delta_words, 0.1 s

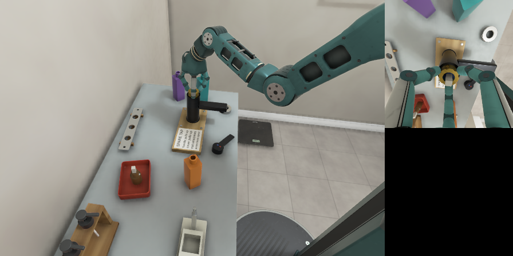R 13 539 726, -1 100 0, 85 1 -53, 39, tips 0 -28 152, 24 14 152, -24 14 152. Base. Camera 713, 1 72 69, 100 -1 0

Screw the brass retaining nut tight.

R right 0 ccw 10 tipright 1 open 3t500499500i502501500m500501500 B500500500
